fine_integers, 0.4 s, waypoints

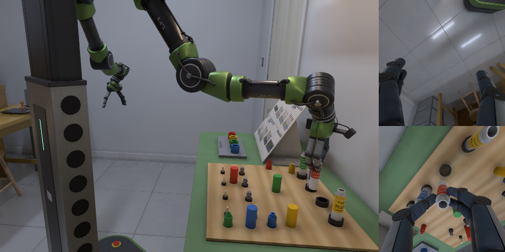R 347 -739 124, 0 0 -100, -100 2 0, 16, tips 0 -17 145, 12 17 147, -12 16 146. L 442 591 100, 0 0 -100, -100 0 0, 126, tips 0 75 145, 12 -74 147, -12 -74 147. Base. Camera -451 -983 433, 69 68 -26, 70 -71 2
34650,-73912,12427,-22009,22406,-42,1599,0,-1685,14535,1151,1689,14663,-1152,1558,14628,44211,59144,9950,22208,-22207,-30,12610,0,7519,14542,1152,-7410,14652,-1152,-7410,14652,0,0,0

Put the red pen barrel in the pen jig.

38476,-62908,13454,-22913,21599,43,103,0,-635,14136,1152,739,14363,-1152,707,14401,44228,59229,9875,22206,-22205,-5,12610,0,7519,14542,1152,-7410,14652,-1152,-7410,14652,-5,8,3
